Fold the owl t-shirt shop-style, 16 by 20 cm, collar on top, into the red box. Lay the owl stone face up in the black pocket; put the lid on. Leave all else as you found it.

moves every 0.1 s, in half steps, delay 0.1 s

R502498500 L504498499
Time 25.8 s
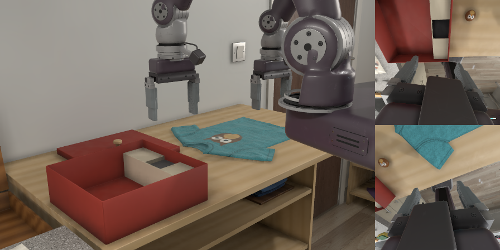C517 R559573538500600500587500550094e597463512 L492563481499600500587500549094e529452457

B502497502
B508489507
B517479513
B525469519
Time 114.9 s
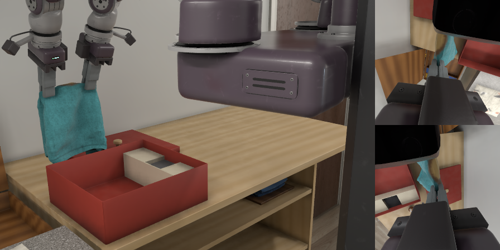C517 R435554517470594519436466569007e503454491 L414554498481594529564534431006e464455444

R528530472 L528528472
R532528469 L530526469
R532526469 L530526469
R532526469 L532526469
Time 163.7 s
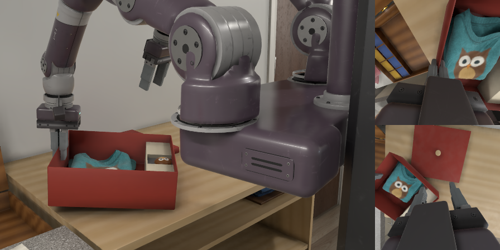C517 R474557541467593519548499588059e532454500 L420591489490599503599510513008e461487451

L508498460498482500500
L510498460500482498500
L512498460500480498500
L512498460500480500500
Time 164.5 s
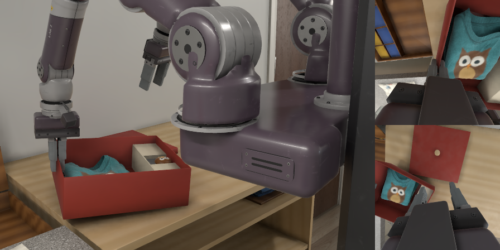C517 R474557541467593519548499588059e531454500 L424592473491600499591509540008e460480445

L523504462499482496500
L525504462499480496500
L529504461499480496500
L531504463499480496500
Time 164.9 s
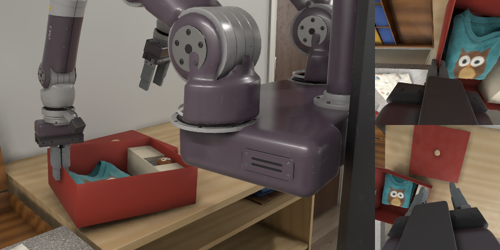C517 R474558541467593519548499588059e531454500 L428594465493600498585507553008e460477442

L533504463500480498500
L531504463500482498500
L526506470499486496500
L519506479501490496500
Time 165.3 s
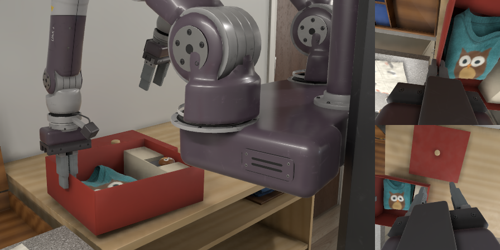C517 R474557541467593519548499588059e531454500 L434595457495600497576506564008e460475440

L510502488
L503498495500498498500
hold
hold
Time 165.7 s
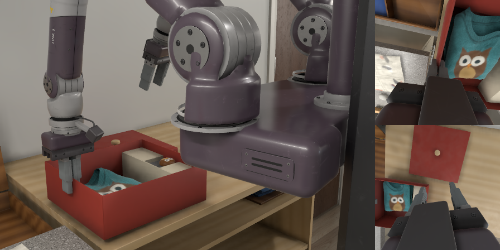C517 R474557541467593519548499588059e531454500 L437597454497600498573504568007e460475439

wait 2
L502502498
L502506498502500498500
L500510498
L500508498504500497500
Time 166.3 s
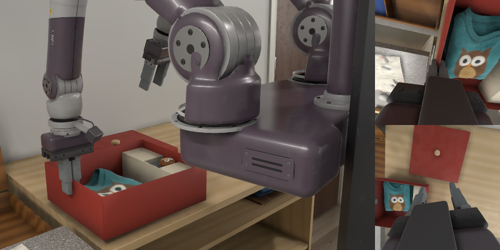C517 R474557541467592519548499588059e531454500 L437597454498600498573503568007e459476439

L500506498
L500504498502500498500
hold
hold
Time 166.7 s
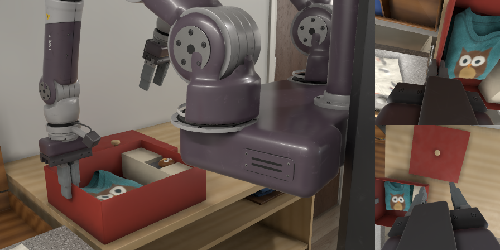C517 R474557541467592519548499588059e531454500 L436599454500600500574500568007e457478438

hold
L502500500500500500523
hold
hold
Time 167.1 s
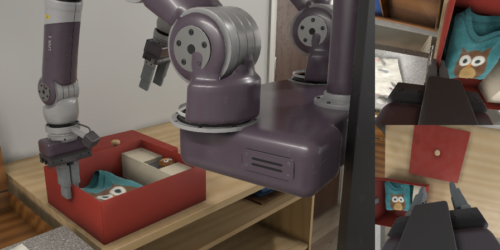C517 R474557541467592519548499588059e531454500 L436599454500600500574500568021e457478438

hold
hold
hold
L504482497
L502466498
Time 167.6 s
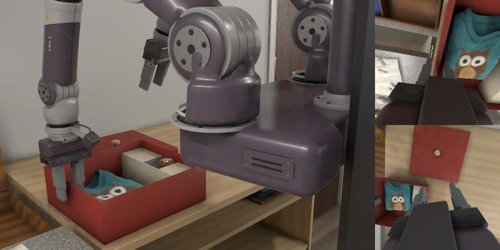C517 R474558541467593519548499588059e531454500 L436599454500600500574500568030e457478438

L502450500
L504440499
L504434499
L506434497500498500505
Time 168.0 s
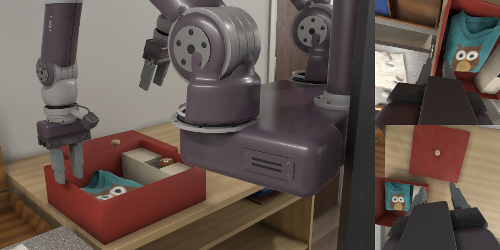C517 R474557541467593519548499588059e531454500 L436588454500600500574500568030e461470435

L510434499
L512434498500500498503
L514434500500500498500
L514438498
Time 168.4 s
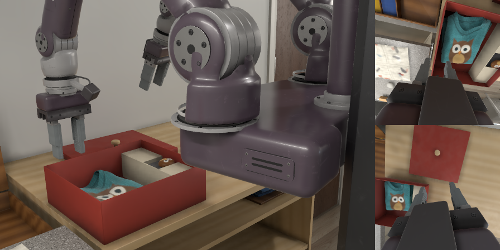C517 R474557541467593519548499588059e531454500 L438574454500600500573500568039e468460431

L510450499
L508466499
L504482499
hold
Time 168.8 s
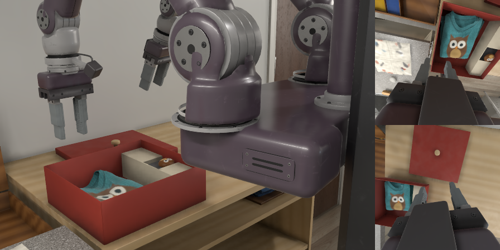C517 R474557541467592519548499588059e531454500 L440565454500600500573500568039e474453427

hold
hold
R493510505 L507496491500504500506
R482526513 L511494480500508500515
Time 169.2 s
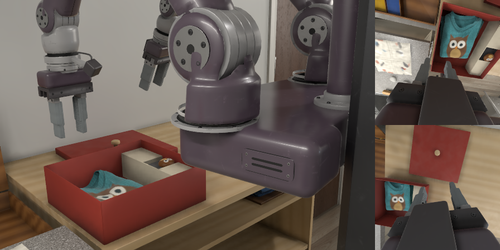C517 R473558541467592519548499588059e531454500 L440564453500600500573500568039e474453427

R471542521 L512492472500514500500
R463550526 L513490468500518500509
R459554526 L515488465500520500500
R459554526500502502500 L517488463500518500509
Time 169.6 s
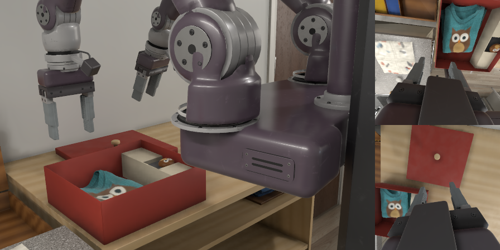C517 R466568546468593519548499588059e525462505 L442563448500600500580500560063e476450423

R460556528 L516490461500518500500
R460554528500500502500 L517490463500520500509
R458554529 L517488463500520500500
R458556529 L515488463498518500508
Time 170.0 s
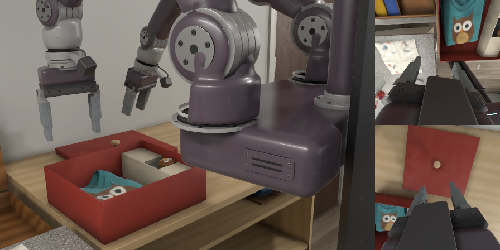C517 R457580552467593518548499588059e517475511 L445561440500600501588500547081e479447418

R460556528 L515490463498518500500
R461552526500500502500 L515490465500518500504
R469540521 L514490472500516500500
R478528515 L511494480500510500500
